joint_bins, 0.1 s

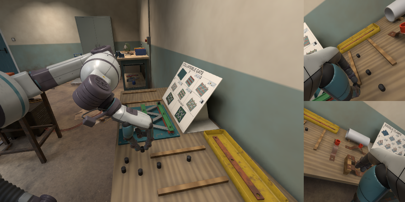R joints 139 58 -76 130 75 -93 71, 629 -172 171, 0 0 -100, 100 0 0, 119, tips 21 -14 152, 30 130 154, 6 130 155. L joints -33 131 75 124 60 -86 96, 720 165 63, 7 2 -100, -94 -33 -8, 1, tips 21 -42 153, 25 -72 155, 8 -54 83. Torso joints 270. Camera 826 -196 424, -16 89 -43, 99 17 -2

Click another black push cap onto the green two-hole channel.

128 128 128 128 128 128 128 255 128 128 128 128 128 128 128 128 128 129 115 128 131 127 131 119 0 128 128 128 128 128 128 128 128 128 128
